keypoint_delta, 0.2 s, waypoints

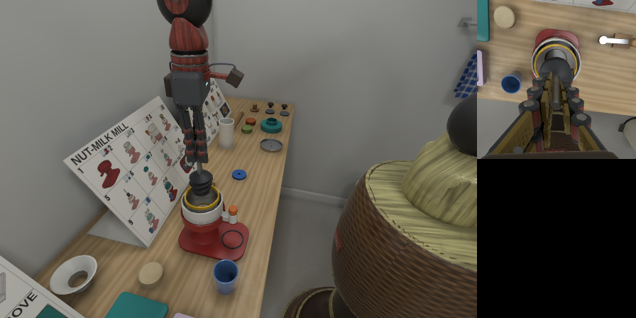R -79 286 433, 1 100 0, 7 -1 100, 9. Base. Camera 574, 2 57 82, 100 -3 0

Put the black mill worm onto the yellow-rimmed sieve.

R499526500501499509499499491
